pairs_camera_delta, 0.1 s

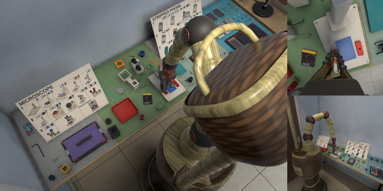R 132 -48 1428, -3 46 89, 95 -27 17, 7. Base. Camera 2092, 3 -46 -89

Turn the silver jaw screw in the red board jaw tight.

position x=+4 y=+2 z=+0 rotation rx=-1.0 ry=+14.2 rz=+27.5 grip=-6 | base forward=+0 left=+0 turn_left=+0.0
